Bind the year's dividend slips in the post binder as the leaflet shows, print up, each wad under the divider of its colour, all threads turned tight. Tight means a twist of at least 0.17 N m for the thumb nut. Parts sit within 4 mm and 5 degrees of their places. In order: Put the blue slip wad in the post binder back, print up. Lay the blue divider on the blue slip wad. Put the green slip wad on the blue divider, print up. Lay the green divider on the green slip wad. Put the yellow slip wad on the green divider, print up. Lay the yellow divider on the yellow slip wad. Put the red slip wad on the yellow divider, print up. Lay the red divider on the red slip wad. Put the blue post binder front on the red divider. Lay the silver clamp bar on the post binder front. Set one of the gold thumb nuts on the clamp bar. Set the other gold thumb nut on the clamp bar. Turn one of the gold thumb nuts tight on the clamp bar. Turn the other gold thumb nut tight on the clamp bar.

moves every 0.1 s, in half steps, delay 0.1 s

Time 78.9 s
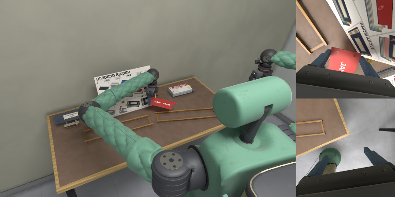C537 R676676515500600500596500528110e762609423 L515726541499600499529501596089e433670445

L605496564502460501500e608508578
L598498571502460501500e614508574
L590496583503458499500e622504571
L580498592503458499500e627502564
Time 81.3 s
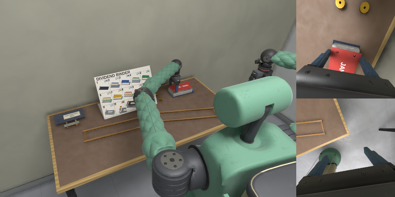C537 R676676515500600500596500528110e762609423 L557733591499600500460499592090e497671478

L499510497
L500506496
hold
hold
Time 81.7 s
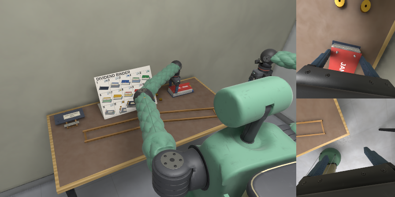C537 R676676515500600500596500528110e761608423 L557736591500600501460499592090e498673478

L499498497
L499492497
hold
L500492496
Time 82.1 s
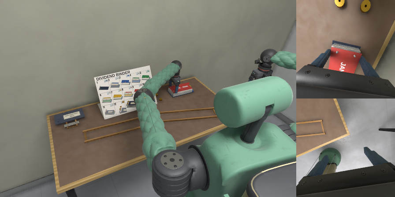C537 R676677515500600500596500528110e761609423 L557736591500600500460500592090e498673478

hold
L498498495
L497504497
L499508497
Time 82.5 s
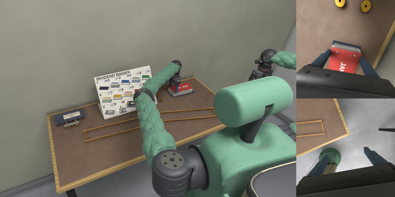C537 R676676515500600500596500528110e762609423 L557735590500600500460500592089e497673478

L499504497
hold
L499498497
hold
L499498497500500500513
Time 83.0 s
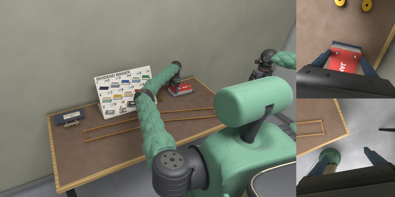C537 R676676515500600500596500528110e762609423 L557737591500600500460500592089e498674478

hold
hold
hold
L500492496
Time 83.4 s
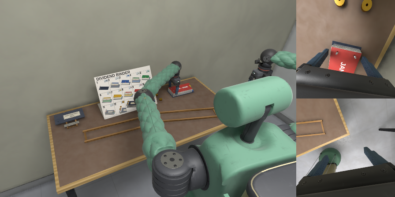C537 R676676515500600500596500528110e762609423 L557737591500600499460501592102e498674478

L498472495
L495448496
L480416491
L462396481e472454499
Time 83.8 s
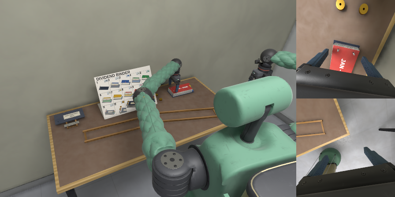C537 R676676515500600500596500528110e762609423 L557732590500600500460500592102e497671478

L441384474500498500500e451446492
L430390469e448454488
L425390467e445454485
L427392468
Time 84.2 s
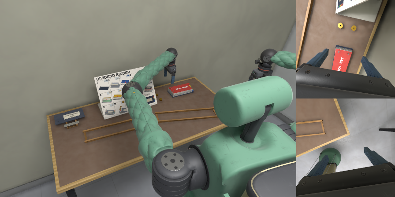C537 R675676515500600500596500528110e762608423 L544706585500600500460500591102e482660475

L425390467
L427388468
L427390468e461452479
L425392467e465448480
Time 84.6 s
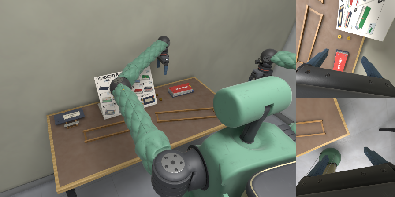C537 R676676515500600500596500528110e762609423 L528682578500600500460500591102e468650469

L423392466e468452479
L419396465500498500500e468458479
L405420458e449450462
L392448453e436456452
